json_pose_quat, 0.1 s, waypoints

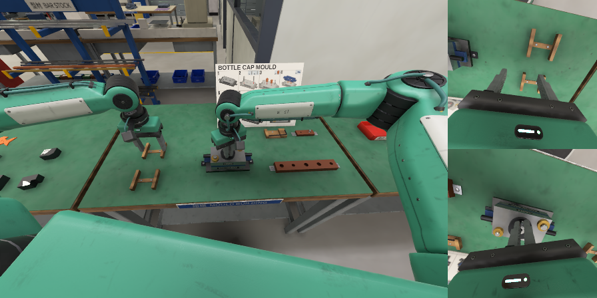R 482 60 95, 0 0 -100, -61 79 0, 8. L 429 327 137, -1 0 -100, -22 98 1, 67. Camera 131 16 544, 63 11 -77, 17 -98 0
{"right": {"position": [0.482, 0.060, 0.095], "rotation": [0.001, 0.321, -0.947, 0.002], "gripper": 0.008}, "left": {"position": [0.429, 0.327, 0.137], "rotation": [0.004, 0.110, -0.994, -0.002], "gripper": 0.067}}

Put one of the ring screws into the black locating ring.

{"right": {"position": [0.482, 0.060, 0.091], "rotation": [0.004, 0.317, -0.948, 0.001], "gripper": 0.000}, "left": {"rotation": [0.002, 0.110, -0.994, -0.001], "gripper": 0.068}}
